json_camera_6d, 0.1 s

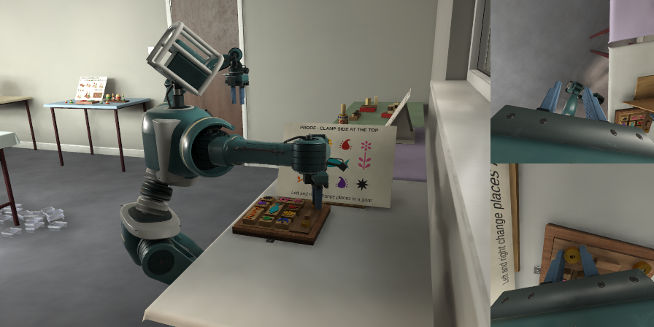R 243 136 1365, 4 96 29, 8 28 -96, 29. L -34 -285 1857, 5 96 28, 71 17 -69, 42. Base. Camera 580, -4 -96 -29
{"right": {"position": [0.243, 0.136, 1.365], "rotation": [0.996, -0.064, 0.066, 0.082, 0.281, -0.956], "gripper": 0.029}, "left": {"position": [-0.034, -0.285, 1.857], "rotation": [0.705, -0.234, 0.670, 0.708, 0.169, -0.686], "gripper": 0.042}, "base": [0.000, 0.000, 0.000]}

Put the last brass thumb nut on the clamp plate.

{"right": {"position": [0.242, 0.137, 1.366], "rotation": [0.909, 0.082, -0.409, -0.415, 0.273, -0.868], "gripper": 0.018}, "left": {"position": [-0.034, -0.286, 1.857], "rotation": [0.705, -0.234, 0.670, 0.708, 0.169, -0.686], "gripper": 0.042}, "base": [0.000, 0.000, 0.000]}
